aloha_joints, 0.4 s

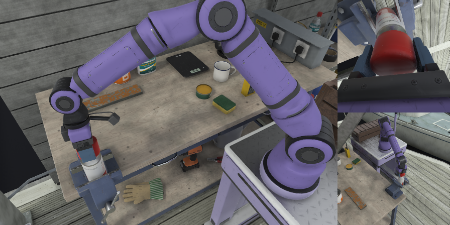R joints 48 38 28 87 -9 62 -11, 820 -375 1131, 1 17 -99, 16 97 17, 65. Camera 832 146 1737, -35 -62 -70, -87 49 0
[0.840, 0.668, 0.491, 1.521, -0.162, 1.083, -0.188, 0.69]

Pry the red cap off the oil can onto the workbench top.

[0.793, 0.611, 0.454, 1.527, -0.217, 1.086, -0.136, 0.58]
